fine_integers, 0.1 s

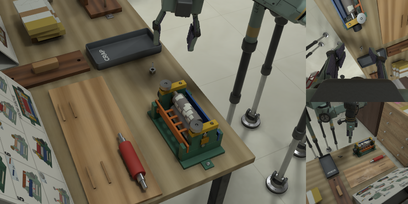R 623 -108 964, 0 -12 -99, 67 -74 8, 67. Camera 1224 328 1514, -54 -44 -72, -65 76 2
62309,-10799,96427,28340,10835,-664,6709

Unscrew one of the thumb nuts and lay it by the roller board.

64416,-9644,95727,30308,4315,-104,5016
